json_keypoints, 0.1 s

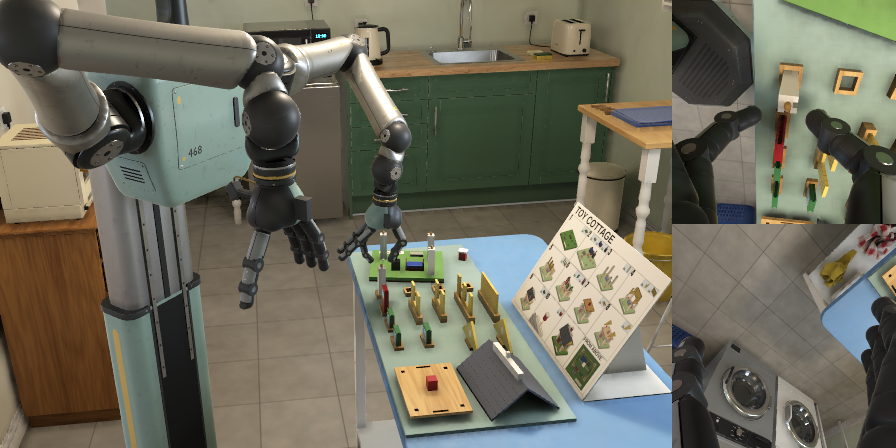R 496 -253 1242, 0 0 -100, 0 100 0, 126, tips 0 -75 145, 23 74 147, 0 74 147, -23 74 147. L 231 450 923, -5 -4 -100, 75 66 -6, 35, tips 0 27 145, 23 -101 131, 0 -25 146, -23 -103 129. Base. Camera 1115 -977 1722, -54 75 -39, 82 57 -3
{"right": {"points": [496.0, -253.0, 1362.5, 495.8, -326.1, 1242.5, 495.9, -180.0, 1242.4], "thumb": [0.0, -75.3, 145.1], "index": [23.0, 73.6, 146.7], "middle": [0.0, 73.6, 146.7], "ring": [-23.0, 73.6, 146.7]}, "left": {"points": [236.9, 455.2, 1042.3, 251.6, 468.1, 920.8, 210.8, 431.9, 924.3], "thumb": [0.0, 26.9, 144.6], "index": [23.0, -101.2, 130.5], "middle": [0.0, -25.4, 146.4], "ring": [-23.0, -102.7, 129.1]}, "base": [0.0, 0.0, 0.000]}

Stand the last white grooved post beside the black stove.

{"right": {"points": [496.3, -252.8, 1362.3, 496.2, -325.9, 1242.3, 496.2, -179.8, 1242.3]}, "left": {"points": [237.3, 456.6, 1017.4, 248.7, 466.6, 896.2, 214.4, 436.2, 899.2], "thumb": [0.0, 22.9, 144.5], "index": [23.0, -102.9, 129.6], "middle": [0.0, -20.4, 146.4], "ring": [-23.0, -102.0, 129.1]}, "base": [0.1, -0.1, 0.000]}
